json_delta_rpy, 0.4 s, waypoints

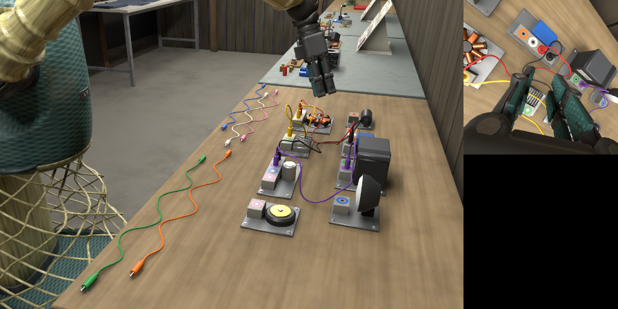R 905 -32 170, 32 -21 -92, 12 -96 26, 30. Base. Camera 755 -1140 501, -8 89 -44, 100 10 0

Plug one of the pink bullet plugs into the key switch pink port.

{"arm": {"position": {"x": -74.3, "y": 4.0, "z": 10.5}, "rotation": {"roll": -12.4, "pitch": 24.9, "yaw": 18.3}}, "base": {"forward": -0.1, "left": 0.0, "turn_left": 0.0}}
